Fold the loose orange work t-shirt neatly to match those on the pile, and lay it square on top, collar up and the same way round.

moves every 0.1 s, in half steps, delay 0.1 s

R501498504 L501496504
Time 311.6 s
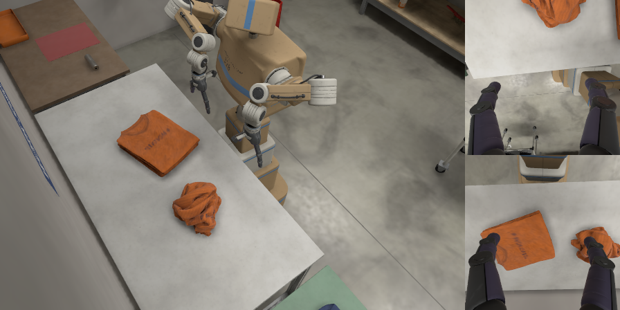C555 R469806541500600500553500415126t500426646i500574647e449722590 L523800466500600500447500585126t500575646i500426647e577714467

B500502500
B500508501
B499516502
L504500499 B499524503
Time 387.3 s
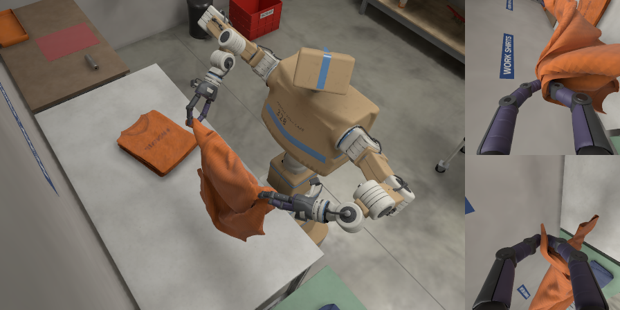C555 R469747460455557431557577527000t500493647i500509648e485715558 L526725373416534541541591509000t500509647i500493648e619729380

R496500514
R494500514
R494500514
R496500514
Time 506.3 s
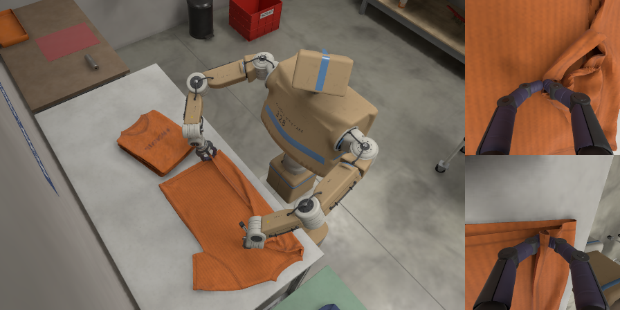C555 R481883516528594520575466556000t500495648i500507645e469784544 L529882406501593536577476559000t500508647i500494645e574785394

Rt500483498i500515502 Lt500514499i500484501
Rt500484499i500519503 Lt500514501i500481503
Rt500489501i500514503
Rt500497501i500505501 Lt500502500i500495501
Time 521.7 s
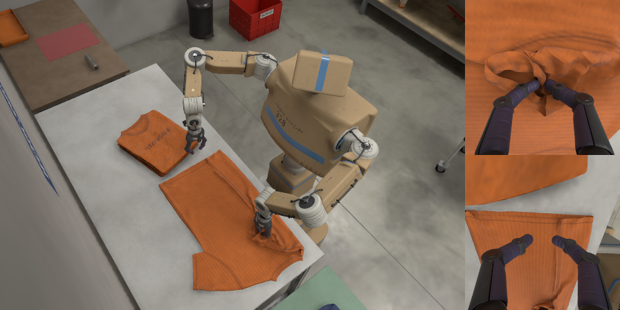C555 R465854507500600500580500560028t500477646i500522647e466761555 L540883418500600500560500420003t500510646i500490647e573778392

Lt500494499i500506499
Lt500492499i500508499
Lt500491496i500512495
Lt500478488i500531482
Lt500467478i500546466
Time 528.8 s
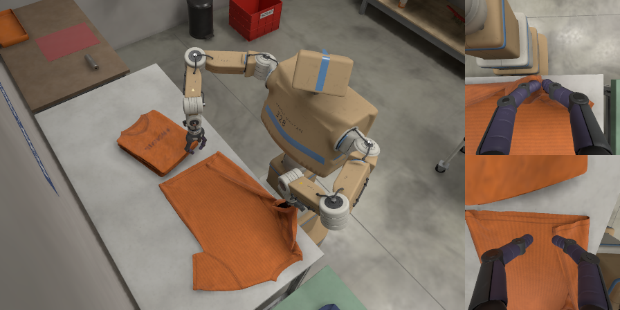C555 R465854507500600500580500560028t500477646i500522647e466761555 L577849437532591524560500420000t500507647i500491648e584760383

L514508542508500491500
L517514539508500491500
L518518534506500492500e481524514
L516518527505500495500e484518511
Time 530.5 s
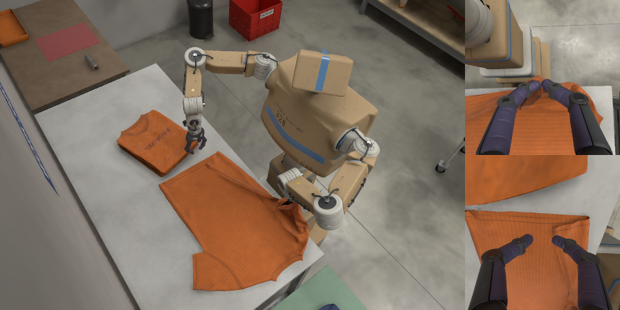C555 R465854507500600500580500560028t500477646i500522647e466761555 L579851439534590526560501420000t500507647i500491648e584762382

L473492456493500510500
L471496458493500510500
L470498461490500509500
L467498464492500509500
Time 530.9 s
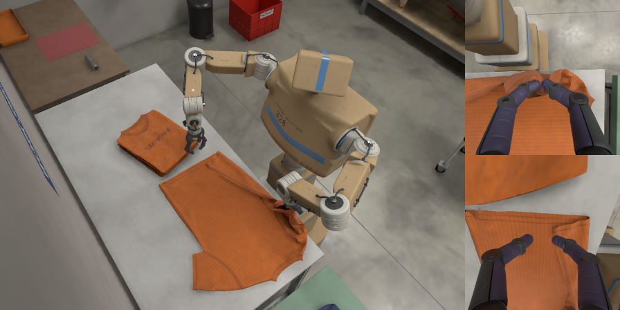C555 R465854507500600500580500560028t500477646i500522647e466761555 L572851429528594521560500420000t500507647i500491648e587759381

L465498464492500509500
L464498462493500510500
L465500464493500510500e500486500
L465504464491500511500
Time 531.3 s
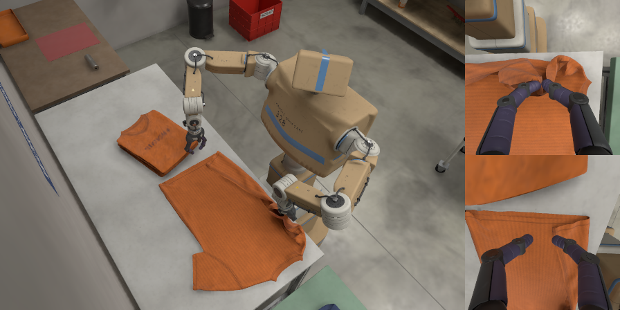C555 R465854507500600500580500560028t500477646i500522647e466761555 L563851420521597516560500420000t500507647i500491648e587757381

L465510466491500511500
L468518469493500510500
L471526471493500510500
L472530475493500510500
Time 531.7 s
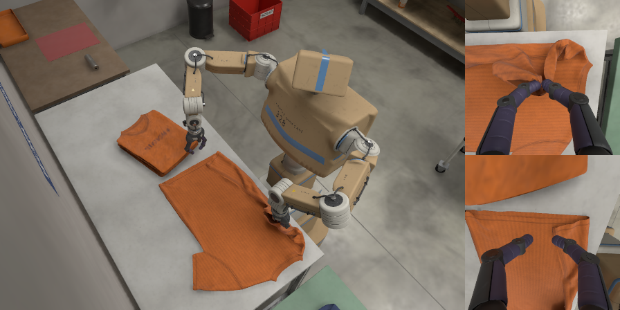C555 R465854507500600500580500560028t500477646i500522647e466761555 L557855414515598511560500420000t500507647i500491648e586758382

L473534477491500511500
L473536477491500511500
L474538480493500510500
L474538482493500510500
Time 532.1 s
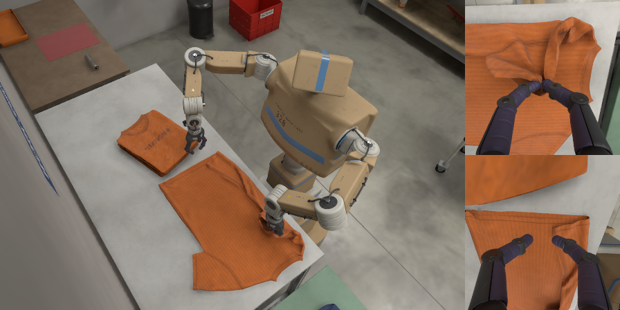C555 R465854507500600500580500560028t500477646i500522647e466761555 L550863409508599506560500420000t500507647i500491648e583763383

L477540484493500510500
L480540487493500510500
L485534492494500508500
L493526496496500507500
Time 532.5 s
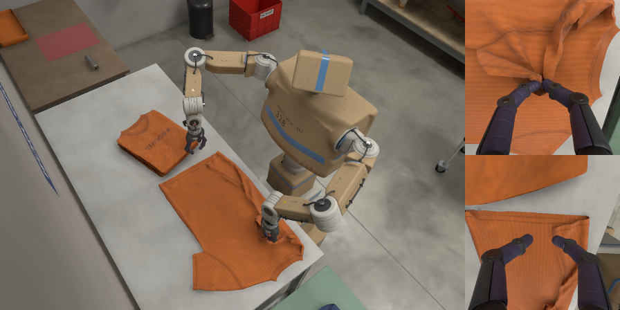C555 R465854507500600500580500560028t500477646i500522647e466761555 L545872406502600501560500420000t500507647i500491648e581769384

L498514501
hold
hold
hold
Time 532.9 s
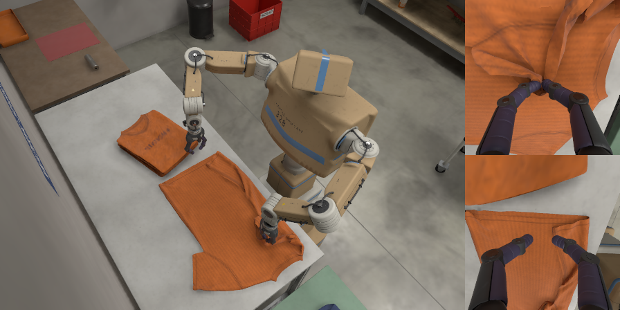C555 R465854507500600500580500560028t500477646i500522647e466761555 L545874406500600500560500420000t500507647i500491648e582770384

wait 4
L500500500
L494504500
L490508501
L486510502e483506513
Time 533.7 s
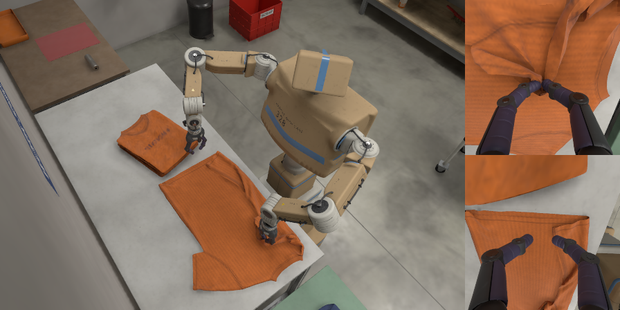C555 R465854507500600500580500560028t500477646i500522647e466761555 L543875405500600500560500420000t500507647i500491648e580771385

L485510500e478502517
L483510499e480506516
L484510501e487514512
L486510502
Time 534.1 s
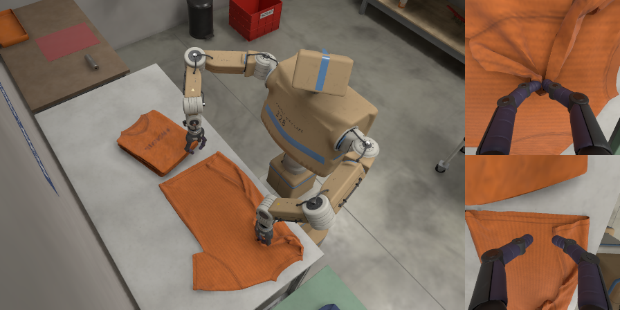C555 R465854507500600500580500560028t500477646i500522647e466761555 L539878405500600501560500420000t500507647i500491648e577773388

L490508501
L492506500
hold
hold
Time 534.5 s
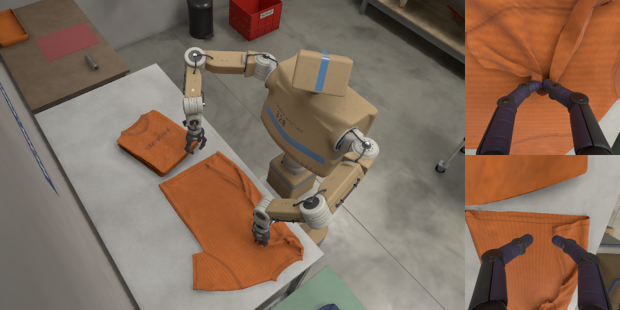C555 R465854507500600500580500560028t500477646i500522647e466761555 L537880405500600500560500420000t500507647i500491648e576774389

hold
hold
L500508500t500468478i500544466
L496518501t500485489i500525484
L498514501t500507497i500499496
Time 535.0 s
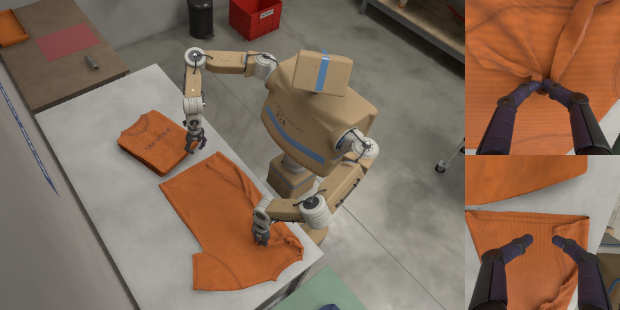C555 R465854507500600500580500560028t500477646i500522647e466761555 L537881405500600500560500420000t500507647i500491648e575776390

Lt500514499i500488499
Lt500515500i500485500
Li500487502
Lt500503501i500495501
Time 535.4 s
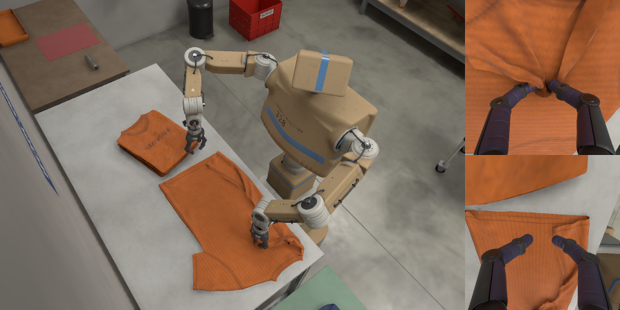C555 R465854507500600500580500560028t500477646i500522647e466761555 L536883405500600500560500420024t500521646i500481646e575776390

Li500500501
Lt500496499i500507498
Lt500489496i500517494
Lt500488496i500518494
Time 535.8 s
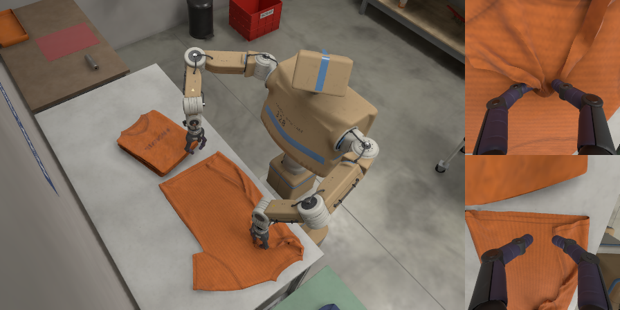C555 R465854507500600500580500560028t500477646i500522647e466761555 L536882405500600500560500420010t500515644i500488643e575776390

Lt500503501i500494502
Lt500508503
Lt500509503i500487504
Lt500503501
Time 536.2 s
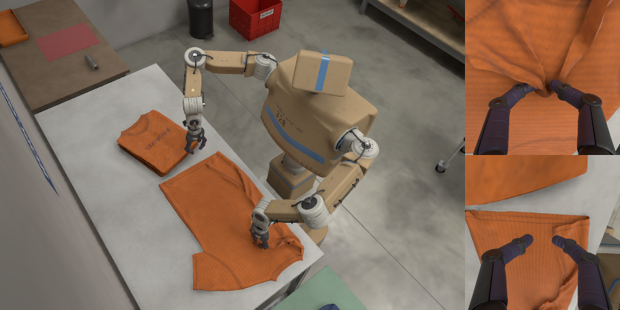C555 R465854507500600500580500560028t500477646i500522647e466761555 L536882405500600500560500420023t500521646i500481646e575776390

hold
L502490501
L501482502
L500470500
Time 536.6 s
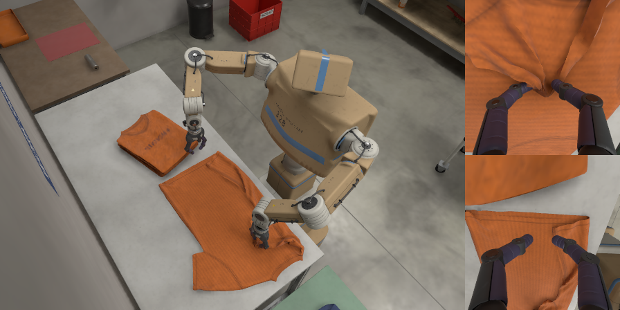C555 R465854507500600500580500560028t500477646i500522647e466761555 L536880406500600500560500420026t500522646i500479647e575775390

L498458499
L498452499
L498452499
L498452499
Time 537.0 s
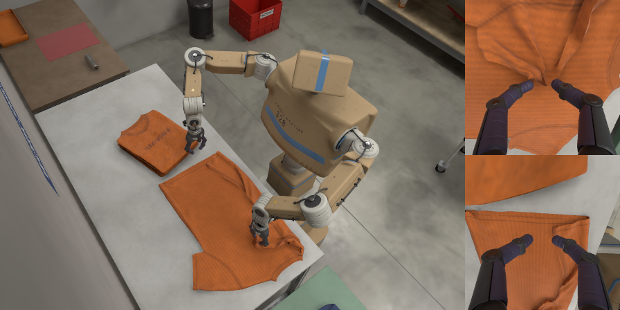C555 R465854507500600500580500560028t500477646i500522647e466761555 L535871405500600500560500420026t500522646i500479647e576770388

L497452497
L497460497
L498470499e495474504
L500480500e495484505
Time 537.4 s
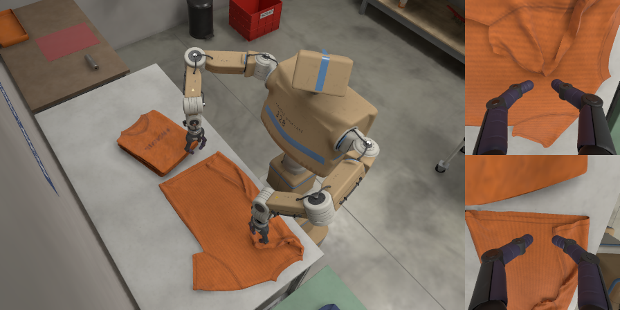C555 R465854507500600500580500560028t500477646i500522647e466761555 L534864404500600500560500420026t500522646i500479647e576764388

hold
hold
hold
R496492493t500499500i500501500 L491490490497504505500t500502500i500498500
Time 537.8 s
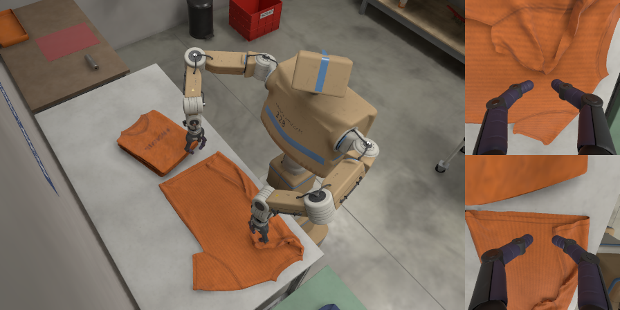C555 R465854507500600500580500560028t500477646i500522647e466762555 L534863404500600500560500420026t500522646i500479647e576763388

R487486483498500501500 L476482476495510512500
R477478471 L462474461493514519500
R471472463499500502500 L450468450492518523500
R467468457 L445466445491520526500
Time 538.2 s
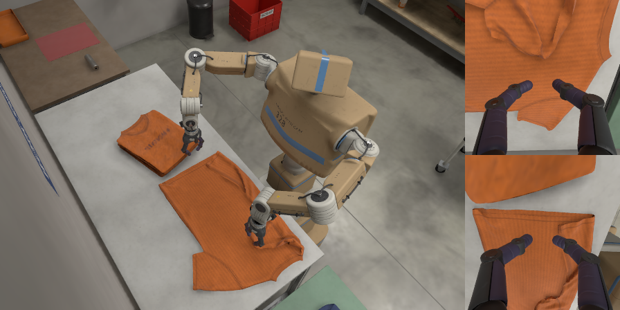C555 R460851502499600499580501560030t500477646i500523647e467760551 L526858397488599496552503415030t500523646i500477647e579760386

R467466457499500502500e506478457 L445466445489520526500
R468468459e511468451 L445464445489518526500
R468470459499500502500e513472451 L445462447489518526500
R468468459499500502500 L445464445489520528500
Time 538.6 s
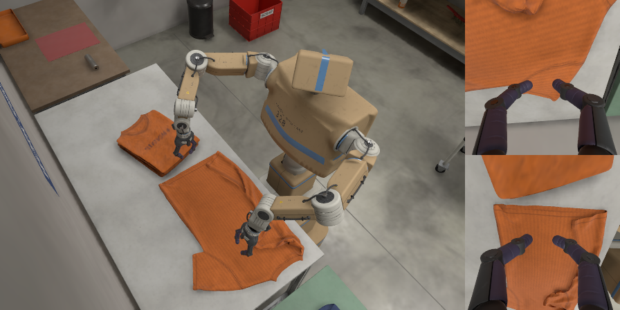C555 R452845493499600499580502560030t500476646i500523647e469754541 L513851385470595492539504408030t500523646i500477647e582758384

R468466459497500503500 L445464445489520528500
R468470461 L445466447489518526500
R466470462499500504500 L445466447489518526500
R466470460 L445466445489520528500e499514498
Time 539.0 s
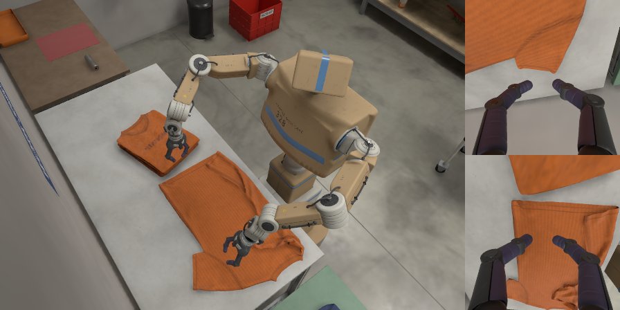C555 R444838484498600498580503560030t500476646i500523647e472752531 L500844373451587490524503403030t500523646i500477647e585759382

R468470461499500502500 L448466448491520526500e496514501
R475474470497500503500 L457470458491516521500e494520502
R484480480 L469478471494510516500e489518505
R494490493 L486488487496504509500
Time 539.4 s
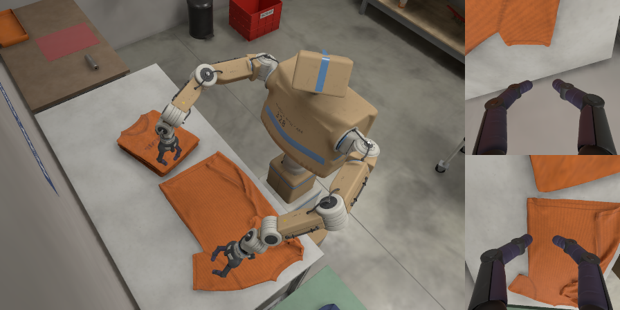C555 R438833476497600497580505560030t500476646i500523647e478753519 L490839363438578492512500401030t500523646i500477647e584761382

R500494500
hold
L501498504501500502500
hold
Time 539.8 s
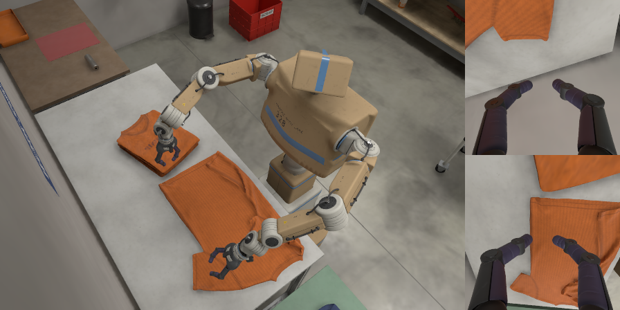C555 R438833476496600496580505560030t500476646i500523647e479753518 L489838362436577492512500401030t500523646i500477647e584761382

hold
hold
L503496503
R506500507
R507500509 L504496505
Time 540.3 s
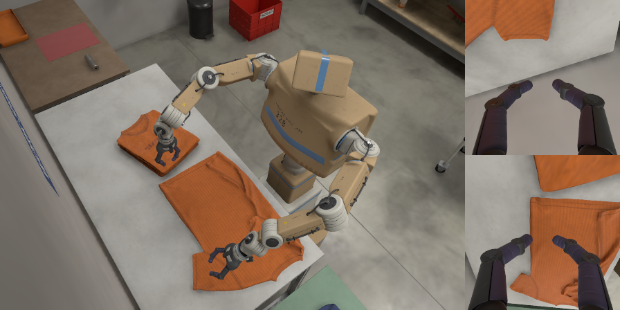C555 R438833476496600496580505560030t500476646i500523647e478753518 L489838362436577492512500401030t500523646i500477647e584761382

R507498509
hold
L503496503
hold
B501499500
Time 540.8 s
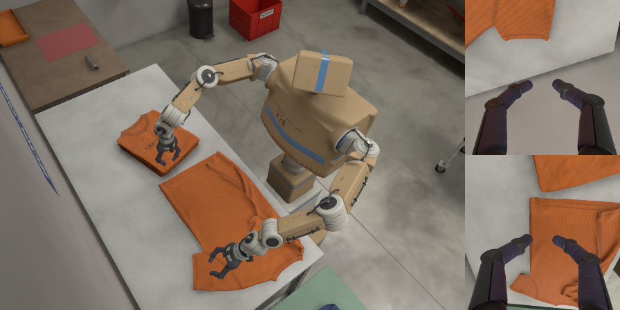C555 R438833476496600496580505560030t500476646i500523647e478753519 L489838363436577492512500401030t500523646i500477647e585761382

B507496500
B515492500
R499502504 B521489500
B521489500
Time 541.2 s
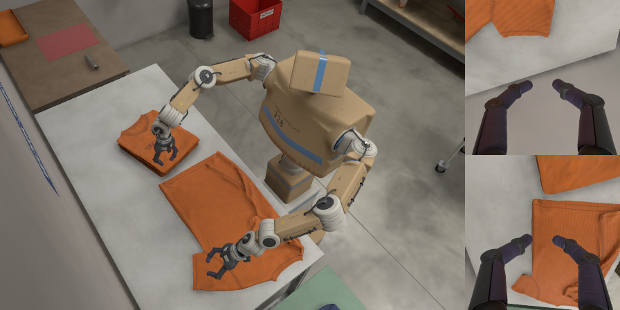C555 R431833475496600497580505560030t500476646i500523647e472753518 L481838362436577493512500401030t500523646i500477647e578762381

B514492500
hold
hold
hold
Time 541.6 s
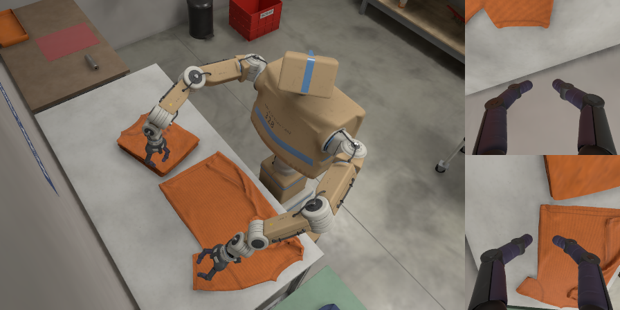C555 R428833475496600496580505560030t500476646i500523647e467752519 L479838362436577492512500401030t500523646i500477647e575761380

hold
hold
hold
hold
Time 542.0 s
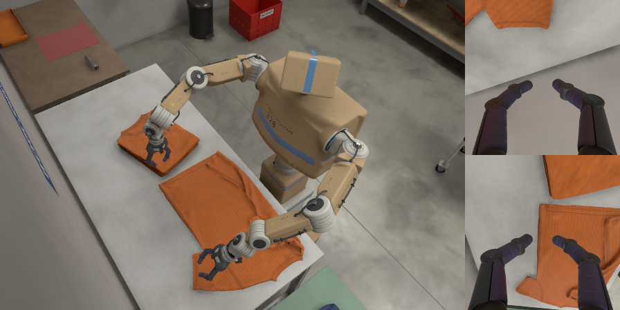C555 R428833475496600497580505560030t500476646i500523647e468753518 L479838361436577493512500401030t500523646i500477647e574761381

hold
hold
hold
hold
R505504505e504512491 L503504503e496518501
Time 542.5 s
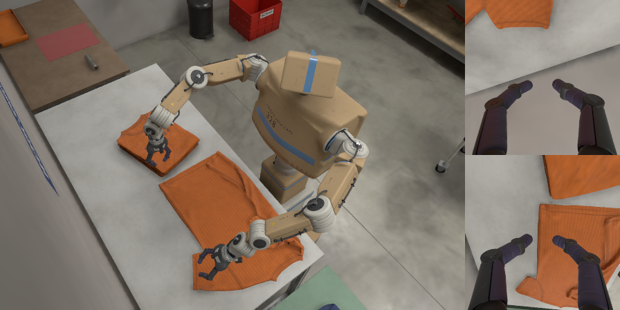C555 R428833475496600496580505560030t500476646i500523647e468753518 L479838361436577492512500401030t500523646i500477647e575761381

R505516505e504524491 L503514503e499540498
R504530505e504538491 L502530501e499558498
R505542505e502548491 L502542501e499566498
R505548503e500552494 L503546503e496570501
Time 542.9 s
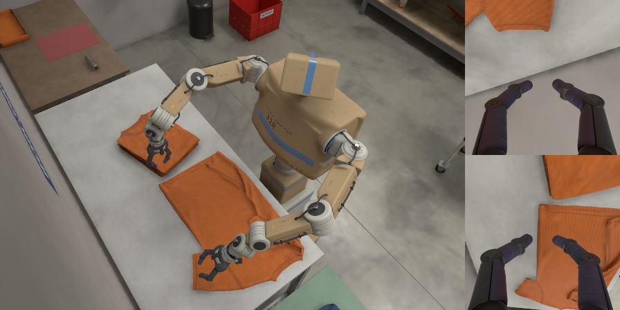C555 R428838475496600497580505560030t500476646i500523647e468759518 L479843361436577492512500401030t500523646i500477647e576771380

R504546505e500550494 L503544503e496564501
R504540505e502548493 L502538501e494558502
R505540505e502550493 L503540503e494558502
R505542505e502550491 L503542503e494560502
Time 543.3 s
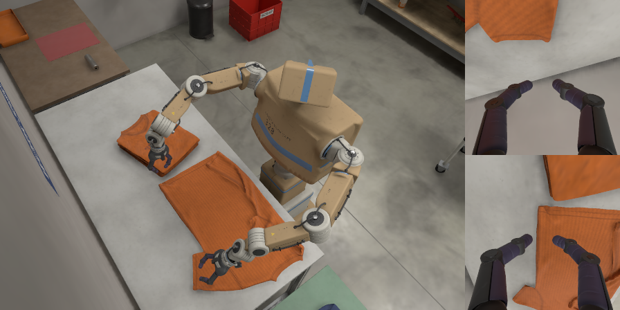C555 R428848475496600496580505560030t500476646i500523647e467768518 L479853361436577492512500401030t500523646i500477647e577784379

R504536505e502544491 L501534504e492552502
R504534505e502542493 L502532501e492548502
R505536505e500544494 L502534501e494550502
R505538505e500546494 L503538503e492554502
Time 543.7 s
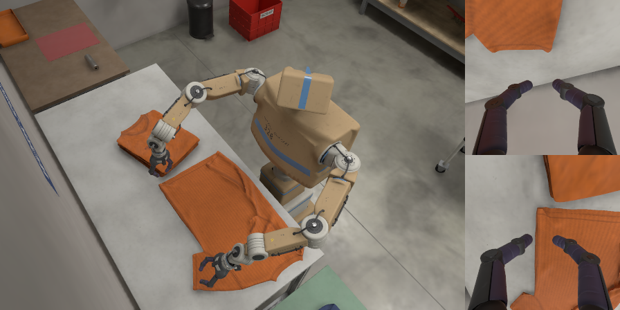C555 R428857475496600496580505560030t500476646i500523647e466776518 L479862361436577492512500401030t500523646i500477647e577794378

R505536505e500544492 L501536504e492552502
R504532505e502540493 L501530502e492548502
R504534505e500542494 L503532503e494552502
R503528503e500540494 L503528503e496550501
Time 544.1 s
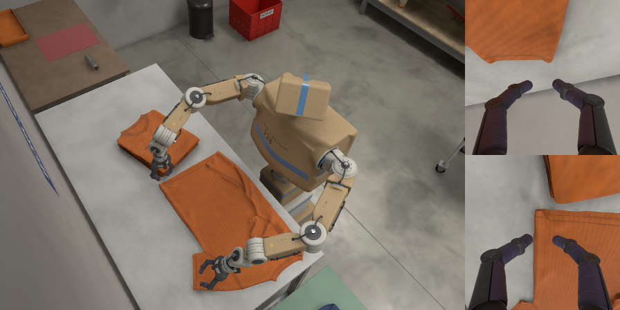C555 R428865475496600497580505560030t500476646i500523647e465784519 L479870361436577492512500401030t500523646i500477647e577805378

R505518503e502532493 L502516501e494542502
R505504503 Le495524504
hold
hold
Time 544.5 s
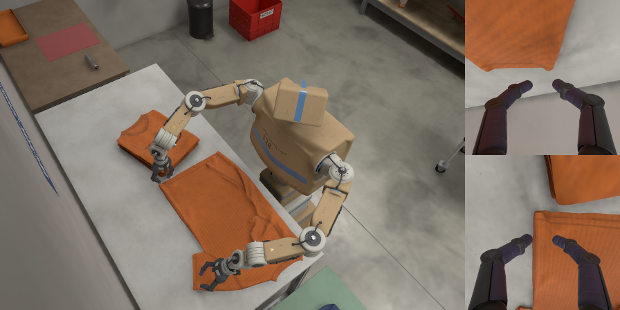C555 R428868475496600496580505560030t500476646i500523647e465787519 L479873361436577492512500401030t500523646i500477647e578810377

hold
hold
R499506504 L498502501
R495514504 L493508498
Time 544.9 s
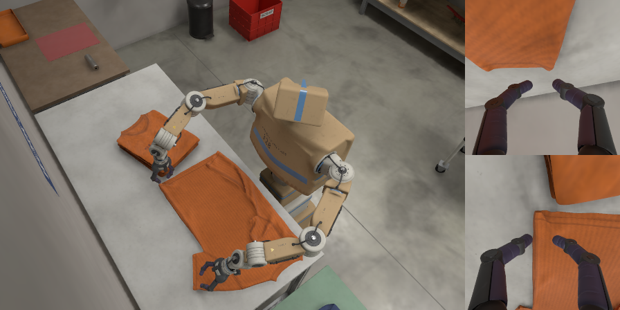C555 R428868475496600496580505560030t500476646i500523647e465788519 L479873361436577492512500401030t500523646i500477647e577810378

R490524501 L488514495499502498500
R487532499 L487518491499504498500
R487536499 L485520492
R490536501501500502500 L488522495500502500500
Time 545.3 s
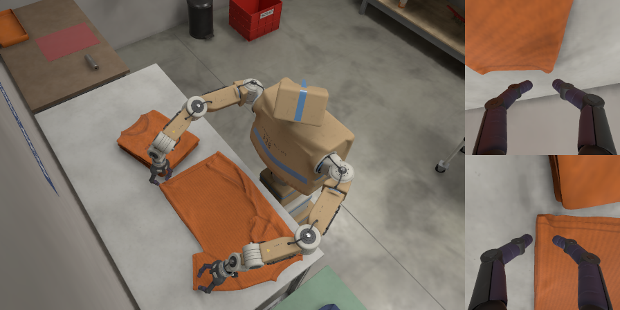C555 R425874474497600497580505560030t500476646i500523647e467794514 L476877359437577494510500400030t500523646i500477647e572812381

R496536501 L493524498499502498500
R501536504 L501524502
R504530505 L503522503
R505522505 L503518503
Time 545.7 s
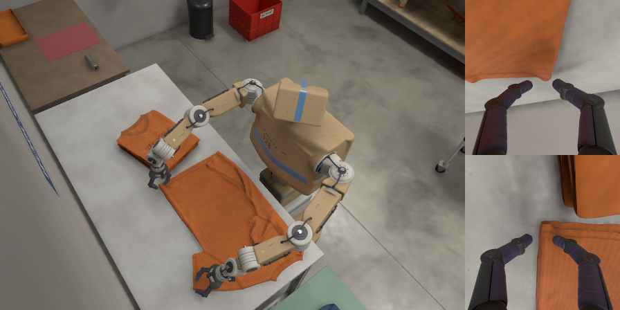C555 R423882474496600497580505560030t500476646i500523647e469800511 L474883359438578495509500400030t500523646i500477647e568814384

R505510505 L503508503
R505502505
hold
hold
hold
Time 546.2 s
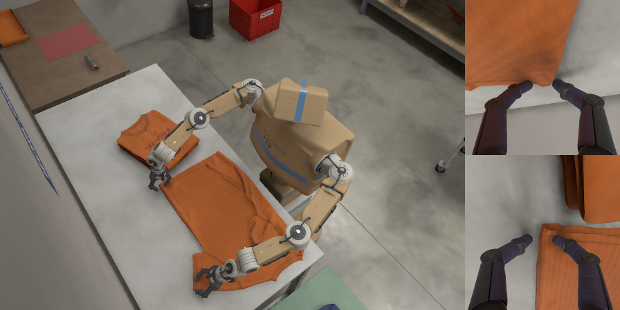C555 R423885474496600497580505560030t500476646i500523647e469801511 L474885358437578494509500400030t500523646i500477647e567815385

R506500507 L505500503
R506502507
R505502505 L504502505
R505502505 L504502505
L504502505
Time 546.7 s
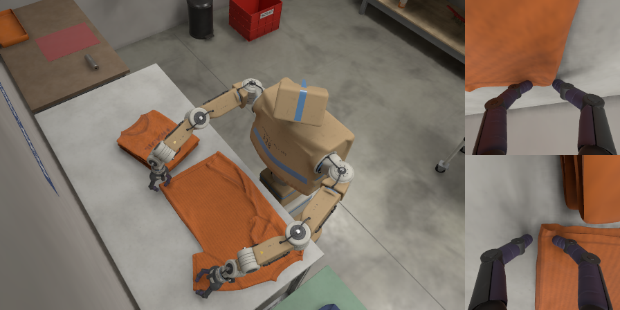C555 R423885474496600497580505560030t500476646i500523646e469802510 L474886358437578494509500400030t500523646i500477647e567816385

L503502503
hold
hold
hold
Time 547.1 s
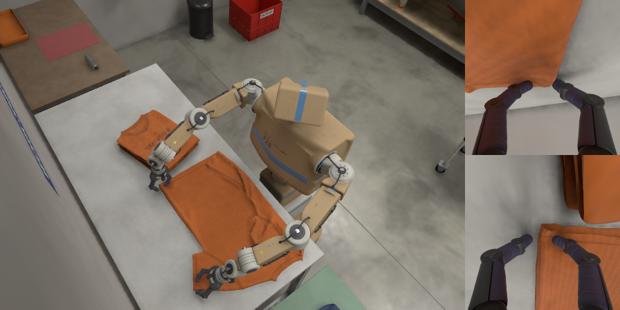C555 R423885474496600497580505560029t500476646i500522646e469802510 L474886358437578494509500400029t500523646i500477646e567816386

hold
Rt500505500i500496501 Lt500495500i500504500
hold
Rt500505500 L505500505t500495500i500505500
Rt500505500i500496500 Lt500495500i500505500
